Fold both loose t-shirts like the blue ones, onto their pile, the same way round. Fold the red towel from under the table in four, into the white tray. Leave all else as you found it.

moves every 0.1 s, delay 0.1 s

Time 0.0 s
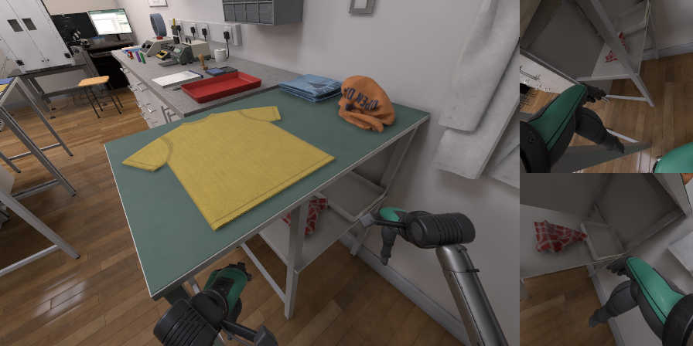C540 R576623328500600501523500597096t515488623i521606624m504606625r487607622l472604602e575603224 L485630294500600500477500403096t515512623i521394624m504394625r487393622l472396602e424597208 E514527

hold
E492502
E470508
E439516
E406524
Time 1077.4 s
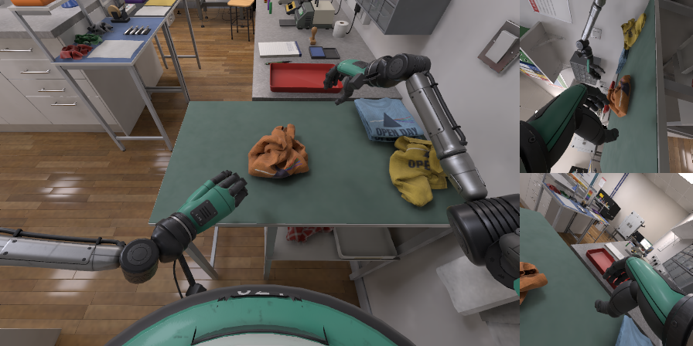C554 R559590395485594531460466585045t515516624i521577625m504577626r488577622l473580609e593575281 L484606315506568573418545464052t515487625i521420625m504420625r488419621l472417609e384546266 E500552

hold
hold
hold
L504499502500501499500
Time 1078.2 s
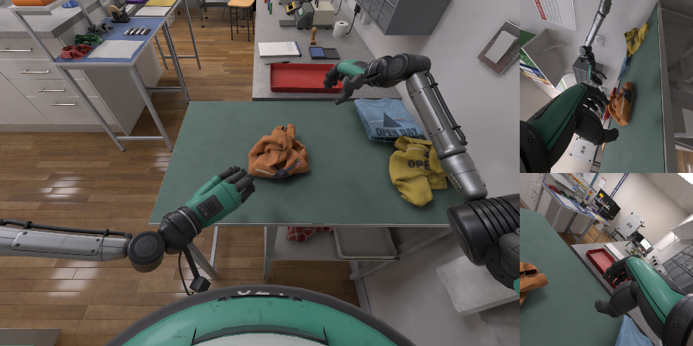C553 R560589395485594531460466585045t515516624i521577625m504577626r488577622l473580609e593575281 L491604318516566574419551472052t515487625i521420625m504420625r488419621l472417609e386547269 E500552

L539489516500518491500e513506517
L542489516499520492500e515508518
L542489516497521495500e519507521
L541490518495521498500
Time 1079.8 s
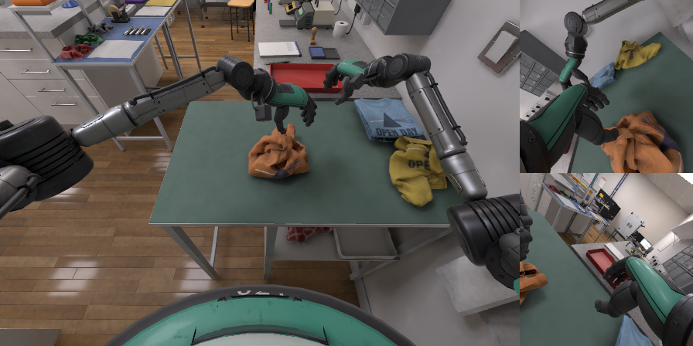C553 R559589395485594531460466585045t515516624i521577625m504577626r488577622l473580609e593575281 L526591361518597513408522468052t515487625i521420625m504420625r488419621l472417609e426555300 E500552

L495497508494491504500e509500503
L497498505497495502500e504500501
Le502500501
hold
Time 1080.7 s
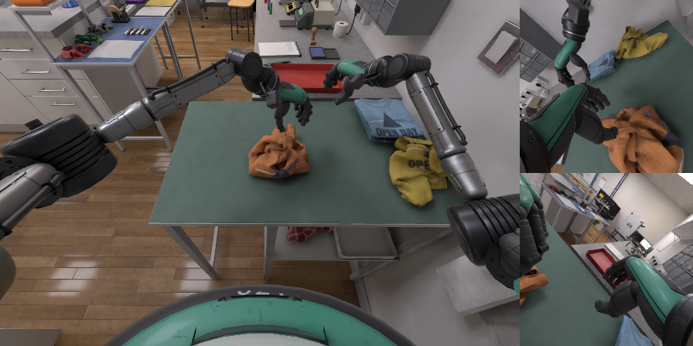C553 R560589395486594531460466585045t515516624i521577625m504577626r488577622l473580609e593575281 L526596366510599504407511464041t515481625i521425625m504425625r488425622l472422610e436556302 E500552

L508525506500508502500t500499500i500503500m500503500r500502500l500501500
L502515501t500497500r500504500l500504500
L499512499t500498500i500503500m500504500
L499512499t500494499i500503499
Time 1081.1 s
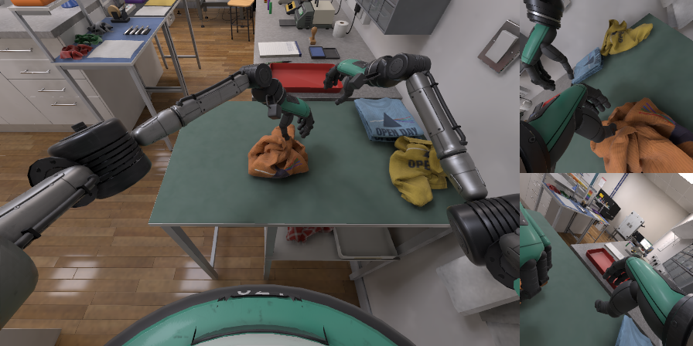C553 R559589395485594531460466585045t515516624i521577625m504577626r488577622l473580609e593575281 L529608368507600502403507476033t515477624i521430625m504429625r488430622l472427610e447558302 E500552

L500511500t501485497i500507499m500504499r500504500l500504500
L500511500t500501500i500499500m500501500r500501500l500502500
L500507500t500496500i500502500m500502500r500504500l500505500
Lt499507502i500498501m500499501r500498500l500498500
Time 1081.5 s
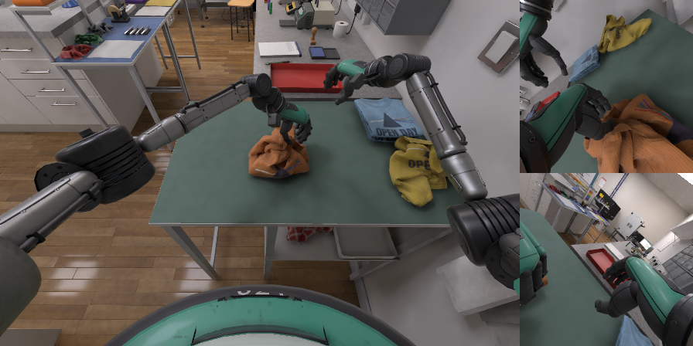C553 R559589395485594531460466585045t515516624i521577625m504577626r488577622l473580609e593575281 L529613368507600502403507476019t516468623i521434625m504433625r488434622l472431610e448560301 E500552

hold
hold
hold
hold
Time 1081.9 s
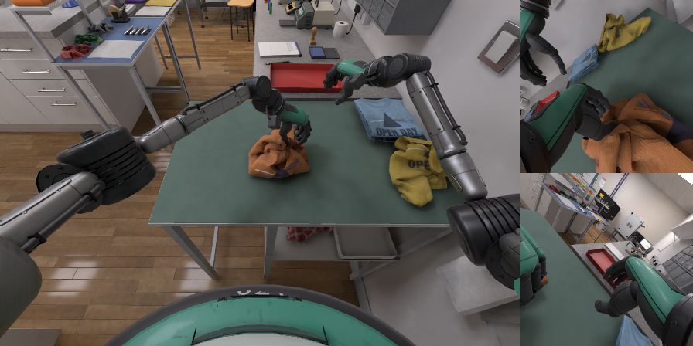C553 R559589395485594531460466585045t515516624i521577625m504577626r488577622l473580609e593575281 L529614368507600502403507476027t515474625i521432626m504432626r488432622l472429610e448560301 E500552

hold
Lt500498500i500501500m500501500r500502500l500503500
Li500502500m500502500l500502500
Lt500496500i500503500m500504500r500502500l500503500
L500500500t501496499m500502499r500506500l500506500
Lt501491498i500504499m500502499r500506500
Lt500499500i500501500m500501500r500504500l500503500
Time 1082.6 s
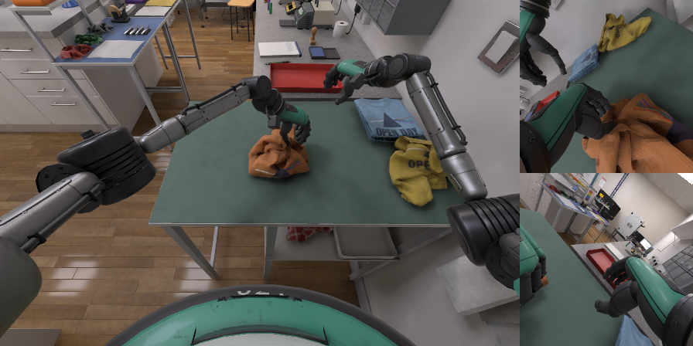C553 R559589395485594531460466585045t515516624i521577625m504577626r488577622l473580609e593575281 L529614368507600502403507476020t515471624i521435626m504435625r488435622l472433610e448560301 E500552

Lt500495499i500503499m500502500r500503500l500503500
Lt501490497i500506498m500504499
Lt502482494i499510497m500506498r500502500l501503500
Lt502485494i499509497m500505498r500502500
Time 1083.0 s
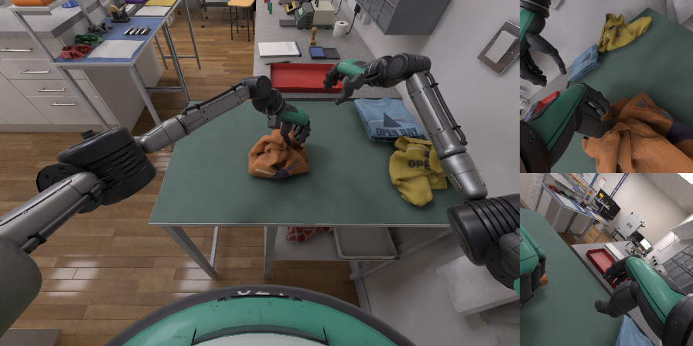C553 R559589395485594531460466585045t515516624i521577625m504577626r488577622l473580609e593575281 L529614368507600502403507476010t516463623i521439624m504437625r488440622l472438610e448560301 E500552

Lt501489495i500507498m500504498r500502500l500502500
Lt501491496i500507498m500503499r500502500
Lm500503500
Lt501491496i499508497r500502500l500501500
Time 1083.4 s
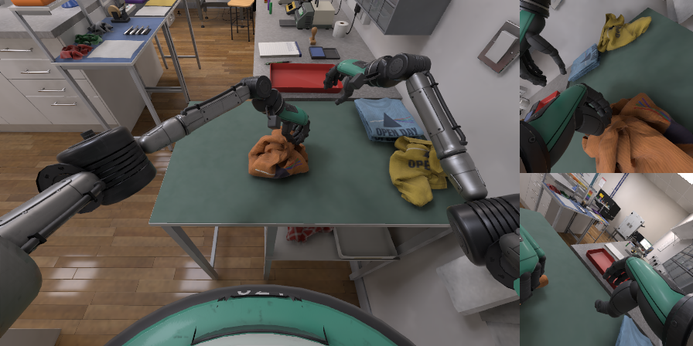C553 R559589395485594531460466585045t515516624i521577625m504577626r488577622l473580609e593575281 L529614368507600502403507476000t516453619i521444623m504444622r488443622l472441610e448560301 E500552

Lt501490496i499509497m500502500r500502500l500502500
Lt499508505i500499502m500500502r500505500l500506500
Lt499508505m500501502r500505500l500506500
Lt500505504i501502501m500502502r500505500l501506499
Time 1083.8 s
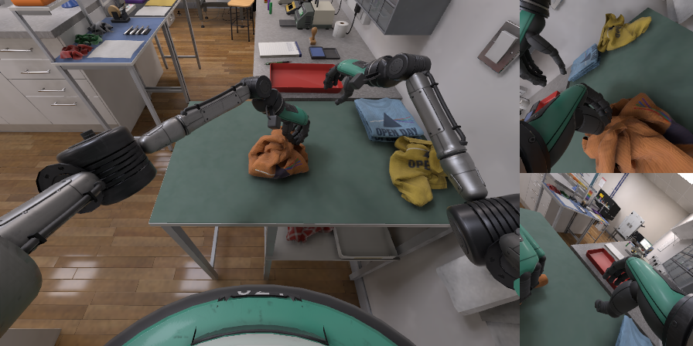C553 R559589395485594531460466585045t515516624i521577625m504577626r488577622l473580609e593575281 L529614368507600502403507476000t515456622i521443625m504445624r488446622l472445610e448560301 E500552

Lt500499501i500504500m500504500r500506500l501505499
Lt500496501i500505500m500505500
Lt500496500i500505500m500505500l500502500
Lt500495500i500506499m500505500
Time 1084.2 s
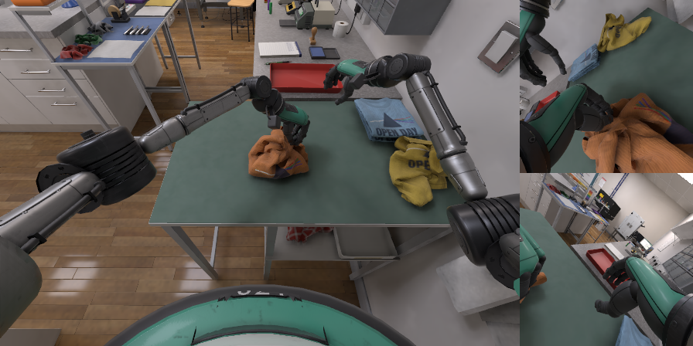C553 R559589395485594531460466585045t515516624i521577625m504577626r488577622l473580609e593575281 L529614368507600502403507476000t515458625i521446626m504449625r488453622l473451609e448560301 E500552

Li500507498
Lt501488496i499507497m500503498
Lt503476491i498513495m501507497
Lt504469486i498517493m501509495
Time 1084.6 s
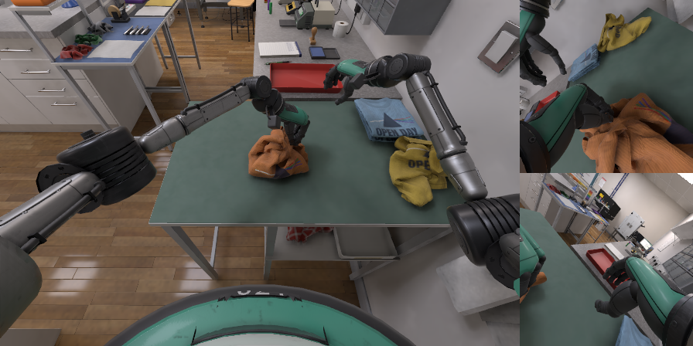C553 R559589395485594531460466585045t515516624i521577625m504577626r488577622l473580609e593575281 L529614368507600502403507476000t514457625i521448626m504451626r488453622l472451609e448560301 E500552

Lt504471487
hold
hold
Lm502508496
L500500500
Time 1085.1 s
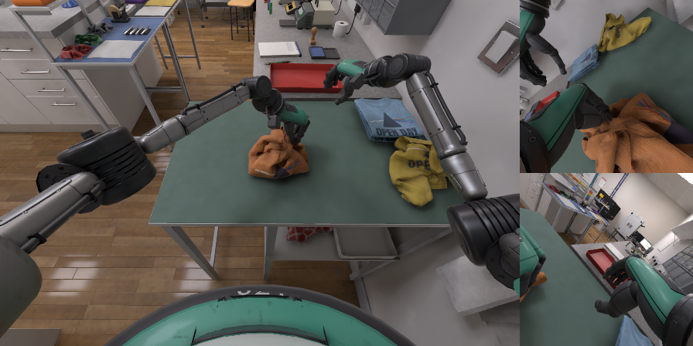C553 R559589395485594531460466585045t515516624i521577625m504577626r488577622l473580609e593575281 L529614368507600502403507476000t513454625i519448626m503452625r488453622l472451609e448560301 E500552

hold
hold
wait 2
L500498499
L499490499500499499500
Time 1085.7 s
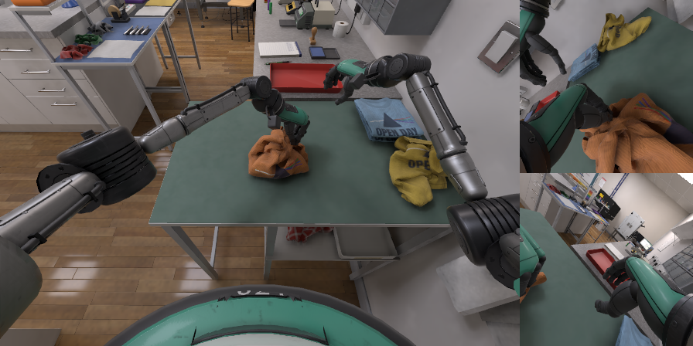C553 R559589395485594531460466585045t515516624i521577625m504577626r488577622l473580609e593575281 L529614368507600502403507476000t514455625i519448626m506452626r488453622l472451609e448560301 E500552

L498482498501497497500
L498478498501496497500
L498478497501497497500
L498478498501497497500e486494501
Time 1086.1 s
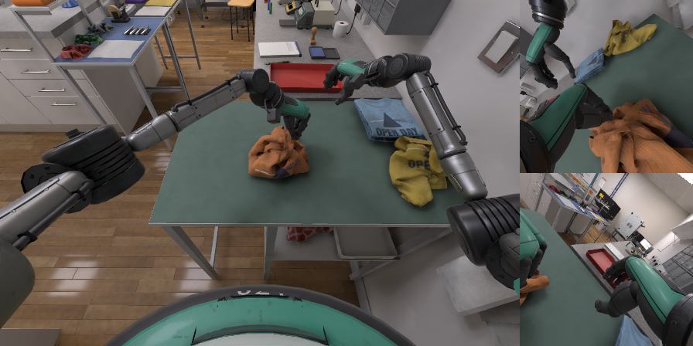C553 R560589395485594531460466585045t515516624i521577625m504577626r488577622l473580609e593575281 L529606368510599504405511472000t514455625i519448626m506452626r488453622l472451609e444560301 E500552

L499478498501496496500e486494501
L499477498500497496500t501502499i502502499m498498499r500496500l500496500
L499479498500497497500
L499488499
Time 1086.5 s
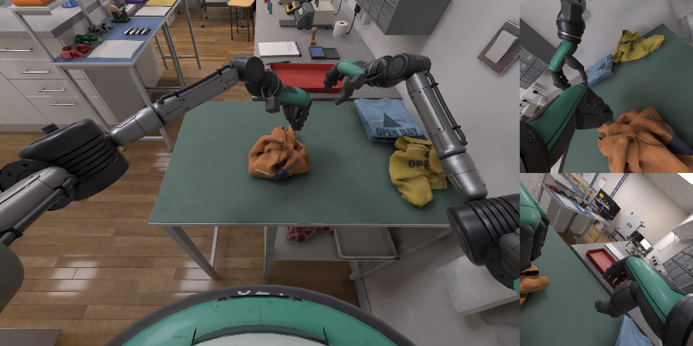C553 R559589395485594531460466585045t515516624i521577625m504577626r488577622l473580609e593575281 L529596367515599506407516468000t515457625i520447626m505451625r488452622l473449609e438558301 E500552

L500496499t501493497i500506498m500501499
Lt501494499i500504499m500501500
Lt501494499
L500501500t501496499i500503499r500499500
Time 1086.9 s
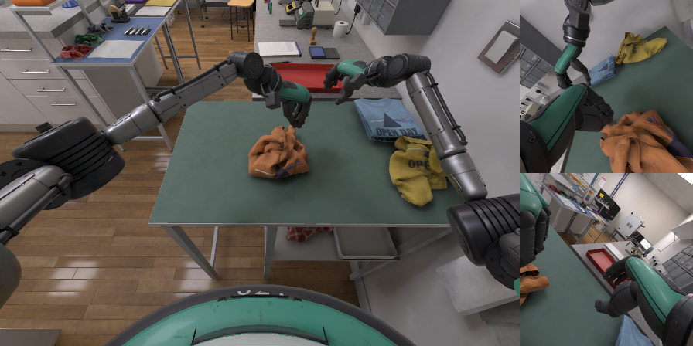C553 R559589395485594531460466585045t515516624i521577625m504577626r488577622l473580609e593575281 L529594367516599506407517467000t514457624i521448626m504450625r488449622l472447609e437557302 E500552

L501505501499502503500t501502499i500497500m500495500r500494500l499494501
L503510501498504507500t500514500i501487501m500487501r500486501l499488501
L504511501498504509500t501519500i501483500m500477502r500483500l500480500
L504512501498504509500t500520500i500483500m501484500r500483500l500487500
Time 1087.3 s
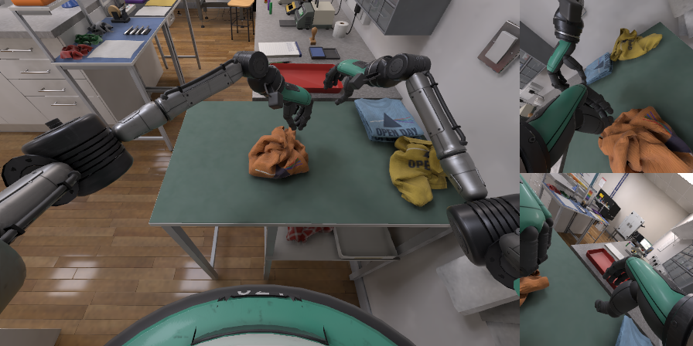C553 R559589395486594531460466585045t515516624i521577625m504577626r488577622l473580609e593575281 L529598367508600503405508470016t515468625i522437627m504437626r488437622l471435610e442555303 E500552

L504512502498505509500t500512500i499489499m500490499r500489499l501491500
L504512502498505509500i499495499l501495499
L504512501498504509500
L503511501498504508500m500499500
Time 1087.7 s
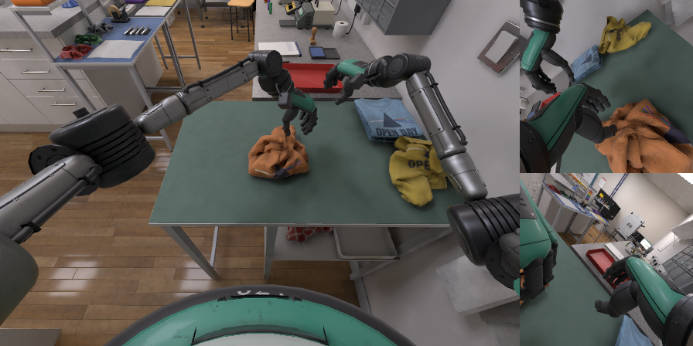C553 R559589395486594531460466585045t515516624i521577625m504577626r488577622l473580609e593575281 L530603367496600500403496476037t515480624i521427625m504427625r488426621l472426609e450553304 E500552

L502506501499503505500l500499500
L501503500
L499506500
L499511500
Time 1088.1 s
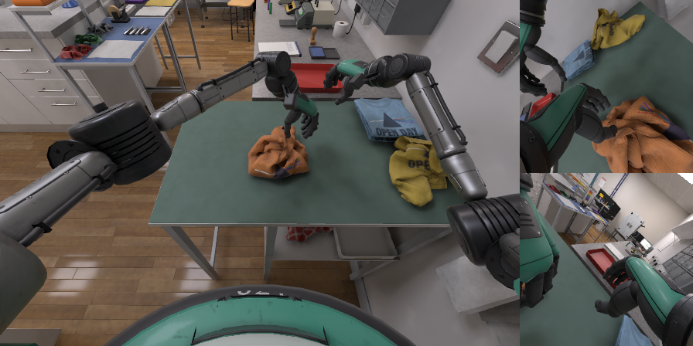C553 R559589395485594531460466585045t515516624i521577625m504577626r488577622l473580609e593575281 L531606368490599498403490480038t515480625i521427625m504427625r488426621l473424609e457551304 E500552

L500513500
L500513500e503500500
L500513500e502499500
L500512499500500500500e503500500
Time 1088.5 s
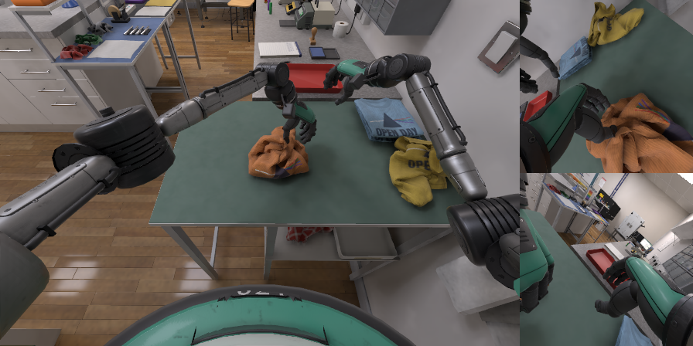C553 R559590395485594531460465585045t515516624i521577625m504577626r488577622l473580609e593575281 L531613368490599498403489480038t515480625i521427625m504427625r488426621l473424609e458553303 E500552

L500513499e504502499
L500511500e504502499
L500508500e502501500
hold
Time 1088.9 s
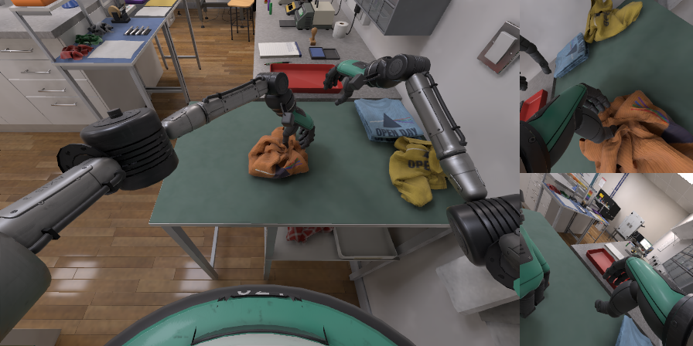C553 R559590395485594531460466585045t515516624i521577625m504577626r488577622l473580609e593575281 L531617368490599498403489480038t515480625i521427625m504427625r488426621l473424609e459553303 E500552

hold
Lt500499500
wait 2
Lt500498500m500502500r500501500l500502500
Lt500496500i500501500m500501500r500506500l500506500
Lt501492499i500503500m500502500
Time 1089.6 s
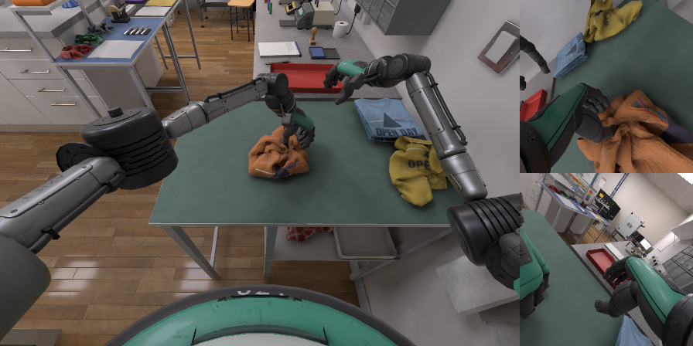C553 R559589395485594531460466585045t515516624i521577625m504577626r488577622l473580609e593575281 L531617368490599498403489480037t515479625i521427625m504427625r488426621l473425609e459553303 E500552

L499500500t501490498i500505499m500503499r500505500l500505500
Li500505499r500504500l500503500
Lt500493498i500505499m500504499l500503500
Lt500496499
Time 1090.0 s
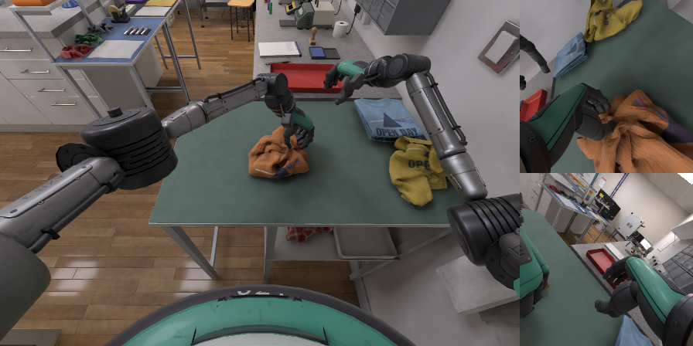C553 R560589395485594531460466585045t515516624i521577625m504577626r488577622l473580609e593575281 L531618368490599498403489480023t516469623i521432624m504431625r488433621l472432609e459553303 E500552

L499499499t500491498i500505499m500504499r500502500l500502500
Lt501492498i500505499e497496502
L499500500t501487496i500508499m500505499r500502500l500502500
L499500500t501491497r500503500l500502500
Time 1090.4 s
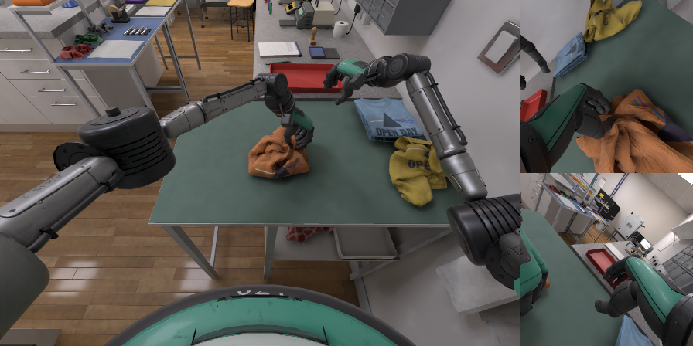C553 R559589395485594531460466585045t515516624i521577625m504577626r488577622l473580609e593575281 L530617368490599498403489480011t516462621i521437623m504434624r488435621l472434609e458553304 E500552

Lt500496499m500503500r500503500l500503500
Lt500500501m500503500r500504500l500503500
Ll500503500
L499500499t500497500i499503500m500503500r500503500l500503500
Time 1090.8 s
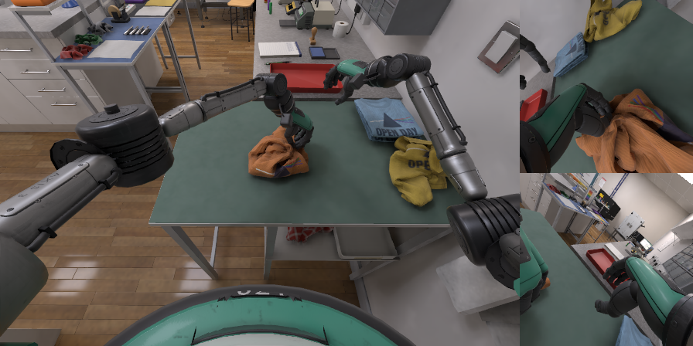C553 R559589395485594531460466585045t515516624i521577625m504577626r488577622l473580609e593575281 L530617368490599498403489480000t517455619i521443623m504438624r488439622l472437609e458552304 E500552

hold
L498500500m500502500r500502500l500502500
L499499500t500498500m500502500r500503500l500503500
Lt500497499i500503499m500502500
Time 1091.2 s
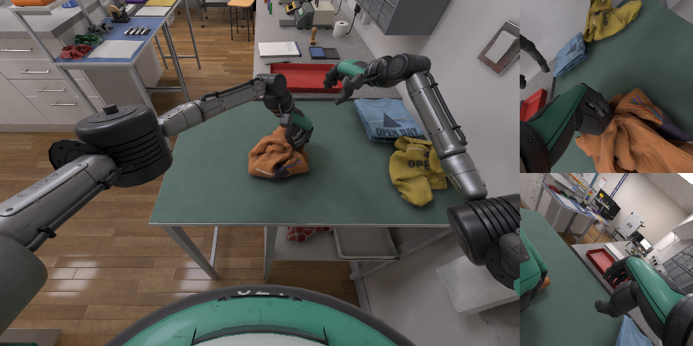C553 R559589395485594531460466585045t515516624i521577625m504577626r488577622l473580609e593575281 L530618368490599498403489480000t516454620i520443624m504441624r488442622l472440609e458552304 E500552

hold
L499500500t501493497i500506498m501503499r500502500l500501500
Lt501491496i500507498m501503499
L499500499t502489495i500509497m500504499
